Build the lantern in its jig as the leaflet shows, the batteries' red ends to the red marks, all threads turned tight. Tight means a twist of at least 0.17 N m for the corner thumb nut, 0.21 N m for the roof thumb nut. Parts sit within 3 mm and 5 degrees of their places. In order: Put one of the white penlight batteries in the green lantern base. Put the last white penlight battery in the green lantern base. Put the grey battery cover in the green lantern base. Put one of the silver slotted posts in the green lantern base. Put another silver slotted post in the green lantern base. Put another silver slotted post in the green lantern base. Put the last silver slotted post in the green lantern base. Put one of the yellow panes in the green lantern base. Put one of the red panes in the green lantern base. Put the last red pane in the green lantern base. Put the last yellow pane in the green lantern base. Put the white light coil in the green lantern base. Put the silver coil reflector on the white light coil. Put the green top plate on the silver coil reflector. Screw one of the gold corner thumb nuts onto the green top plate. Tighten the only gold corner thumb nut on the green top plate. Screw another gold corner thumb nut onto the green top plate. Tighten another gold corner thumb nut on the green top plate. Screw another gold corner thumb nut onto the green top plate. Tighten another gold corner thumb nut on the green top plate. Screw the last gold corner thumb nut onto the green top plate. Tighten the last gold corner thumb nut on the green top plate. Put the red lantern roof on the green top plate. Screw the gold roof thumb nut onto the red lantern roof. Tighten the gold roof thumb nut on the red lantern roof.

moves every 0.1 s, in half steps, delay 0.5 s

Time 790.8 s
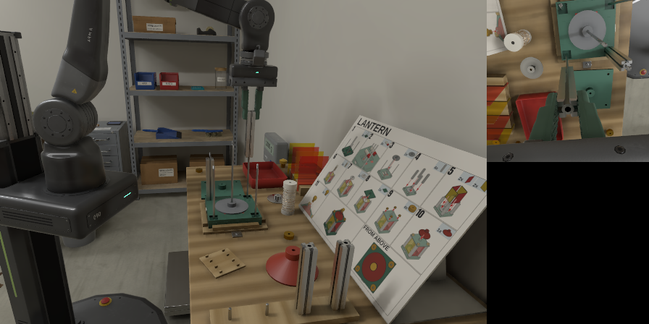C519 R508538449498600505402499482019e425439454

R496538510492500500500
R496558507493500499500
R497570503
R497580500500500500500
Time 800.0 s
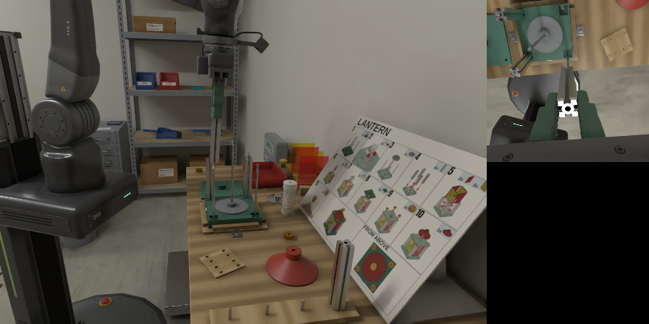C519 R488531421495600498517499401019e410435448

R499498499
R499498499
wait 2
R497508500501498499500
R496516499
R497518500
R501516501
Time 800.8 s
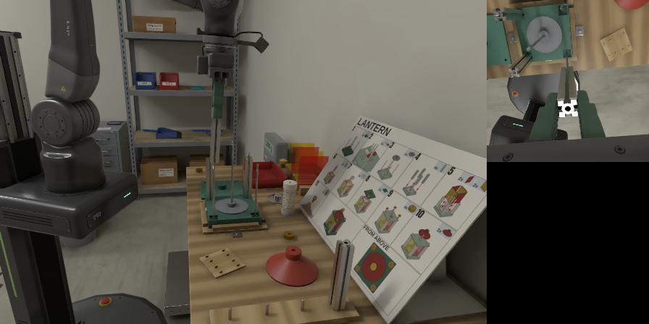C519 R488531421495600498517499401019e410435448

R501516501
R501516501
R500510500
hold
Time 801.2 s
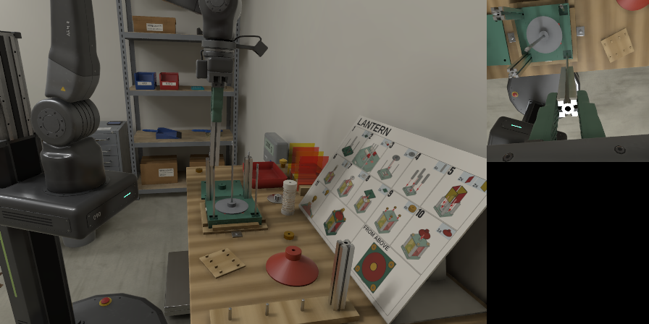C519 R488534421496600499518500402019e411435448

hold
R494518500500500494500
R489538500501500490500
R490558499
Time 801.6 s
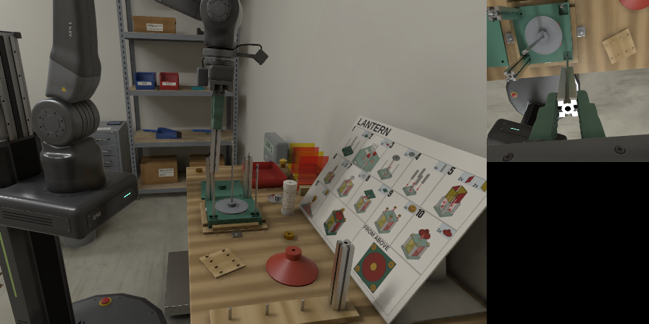C519 R488538421495600499518500402019e413435447

R493570499500500497500
R497582500
R499582501
R499570501
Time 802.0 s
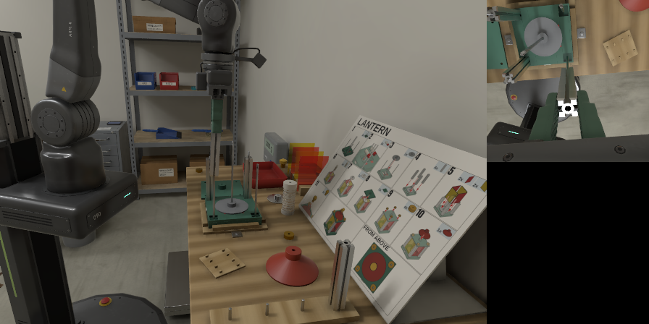C519 R487541421498600499518499402019e413435447

R497554500
R497536500
R499520501500500500510
R499510501
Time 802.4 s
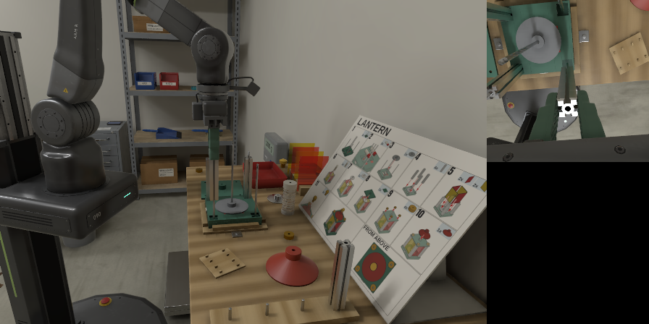C519 R486559421500600499518499402019e423438446

hold
R497502500
hold
hold
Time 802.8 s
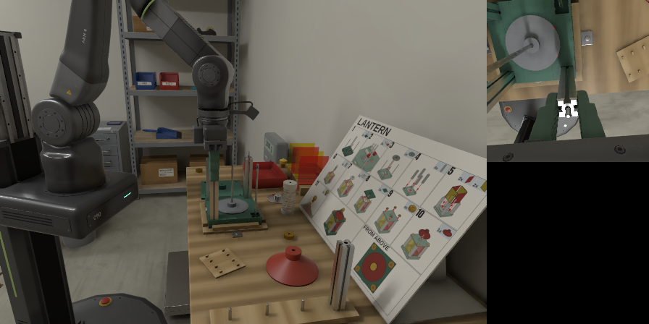C519 R486568421500600499518499402019e429440445

hold
hold
hold
hold
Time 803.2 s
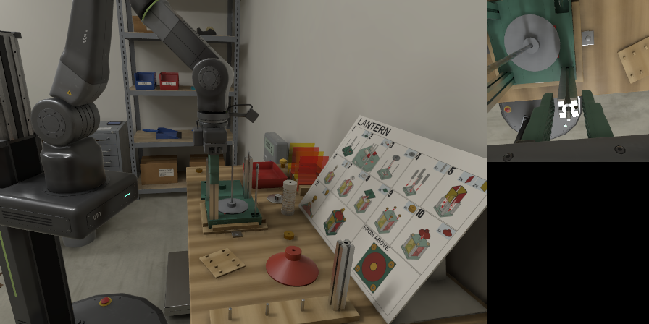C519 R486569421500600499518499402029e430441445

R500474500
R501446499501500499505
R504430493
R513428482
R530446465
R546468447
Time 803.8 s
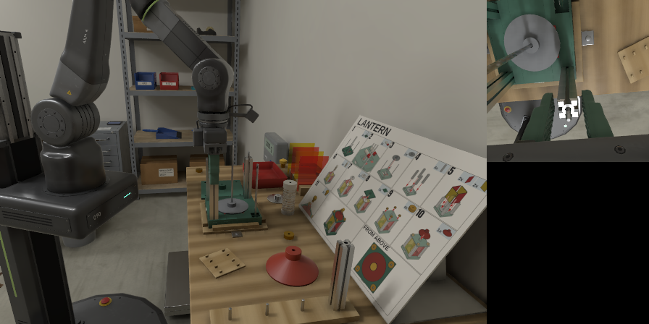C519 R486569421500600499518499402029e430441445

R562488429
R573498418
R577502413
R576502412499498501500
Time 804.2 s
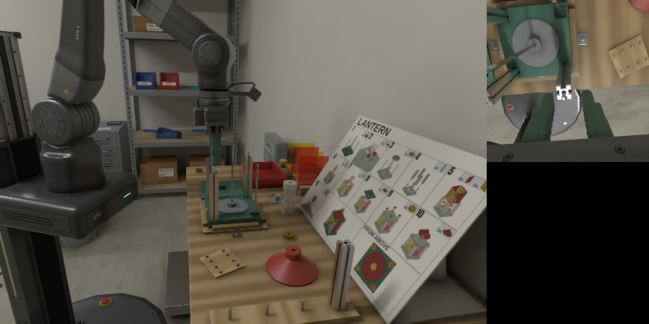C519 R488555419501600500518500402030e421438445

R576502412
R576502412
R575502413
R575502413
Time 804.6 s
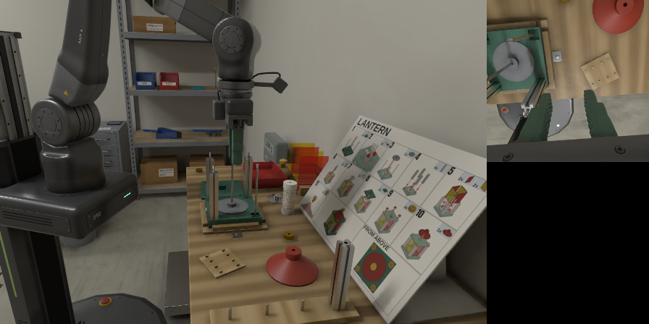C519 R503551402501600500518500402034e436444436

R575502416
R573502418
R562500429
R549504442
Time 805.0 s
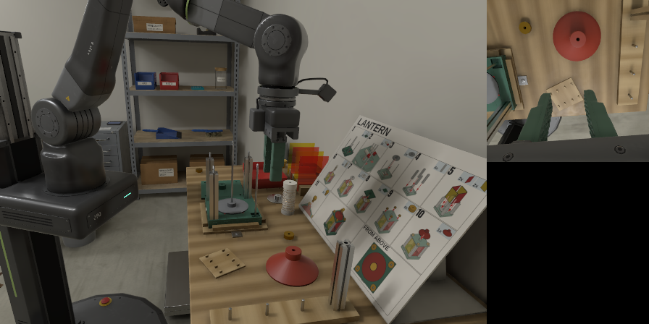C519 R519552384499600500519500402034e448453428

R534518463
R518532482
R506536494
R500532500
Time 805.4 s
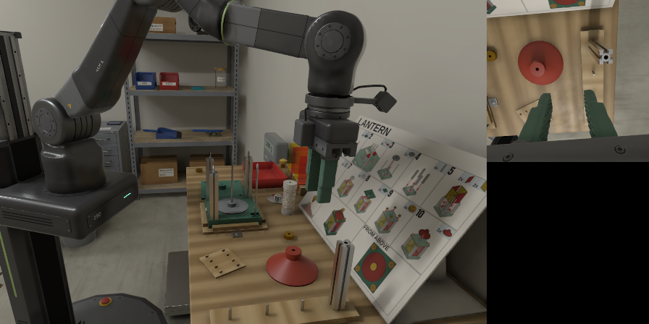C519 R535553365499600500519500402034e463469417

R499518501
hold
hold
hold
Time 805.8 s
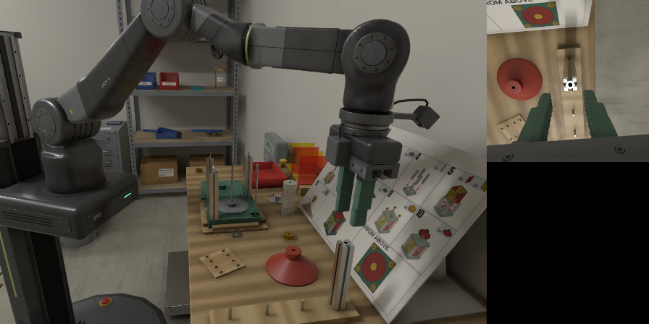C519 R544557356499600500519500402034e470481410

hold
hold
hold
R497498503
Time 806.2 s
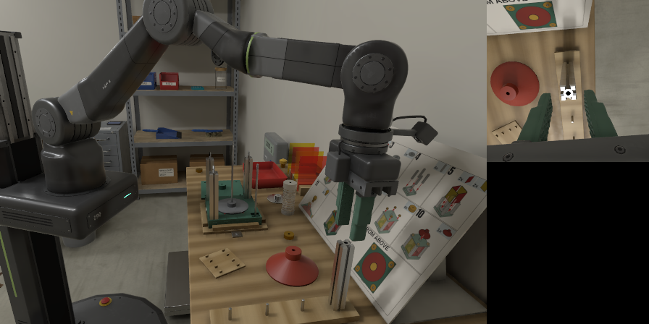C519 R544562356500600500519500402034e471483410

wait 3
R497520500
R496540501501500499500
R496544501
R497534500500500500476
R499520501
R499508501
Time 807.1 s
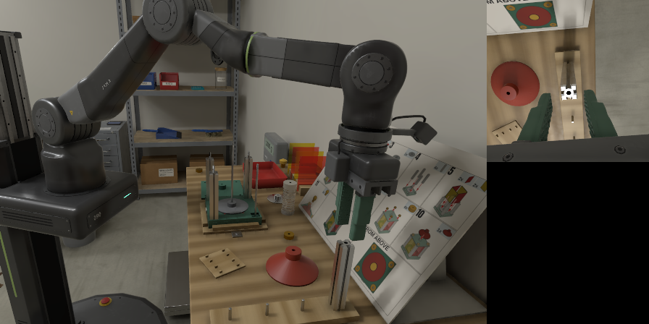C519 R544563356500600500519500402034e471483410

hold
hold
hold
hold
